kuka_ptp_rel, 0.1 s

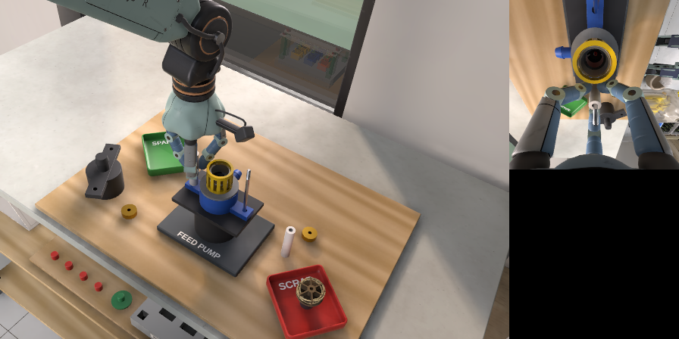R joints 15 16 99 4 54 -159, 454 -120 145, 1 0 -100, -79 61 -1, 10, tips 0 -12 146, 12 7 146, -11 7 146. Torso joints 166. Camera -19 -392 689, 67 24 -71, 41 -91 9

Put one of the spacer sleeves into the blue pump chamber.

GRIP(14.9)
SET_thumb({thumb_x 0.0, thumb_y -2.3, thumb_z -0.1})
SET_index({index_x 2.3, index_y 1.1, index_z 0.2})
SET_middle({middle_x -2.2, middle_y 2.1, middle_z 0.1})
